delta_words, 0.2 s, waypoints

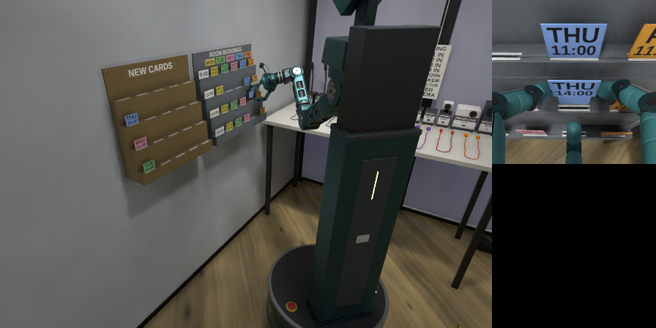R 37 393 1566, -69 57 45, 71 41 57, 55, tips 0 -36 152, 32 19 152, -29 17 151. Base. Camera 1367, 0 46 89, 100 1 0

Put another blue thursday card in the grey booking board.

R down 4 near 1 tipaway 0 close 15t500502499i497498499m500500500 B500500500
